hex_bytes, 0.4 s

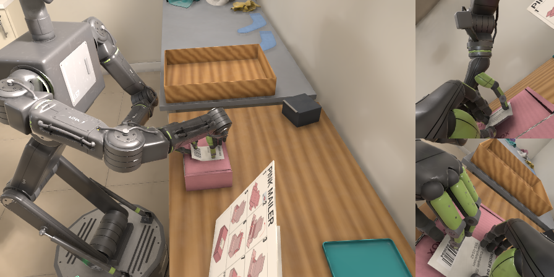R -6 771 906, 0 100 1, -3 -1 100, 44, tips 15 17 124, 21 77 126, 4 76 125, -13 77 122, -27 79 109. L -80 754 893, 70 71 7, -71 71 -4, 17, tips 15 -30 124, 21 -62 125, 3 -62 125, -13 -63 121, -27 -65 109. Base. Camera 1639, -2 62 78, 100 3 0

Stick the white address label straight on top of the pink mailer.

8007FB8018008008008ED8008008008007F67F38008008008008008008008008007608C46B7800800800D52800800800800800800800800800800800800800800800800800800
